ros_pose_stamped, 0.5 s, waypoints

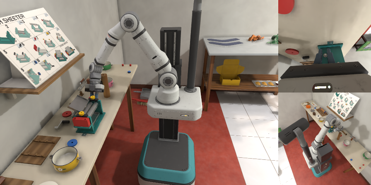R 230 -450 52, 58 2 -82, -3 100 1, 15. Base. Camera 1151 75 713, -84 -20 -51, -20 98 -6
pose: {position: {x: 0.2303, y: -0.4499, z: 0.0519}, orientation: {x: -0.015, y: 0.953, z: 0.008, w: 0.304}}
gripper: {position: 0.0153}
base: {forward: 0.0000, left: 0.0000, turn_left: 0.000}

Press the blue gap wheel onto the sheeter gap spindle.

pose: {position: {x: 0.1190, y: -0.4243, z: 0.1883}, orientation: {x: 0.096, y: 0.995, z: 0.012, w: 0.030}}
gripper: {position: 0.0433}
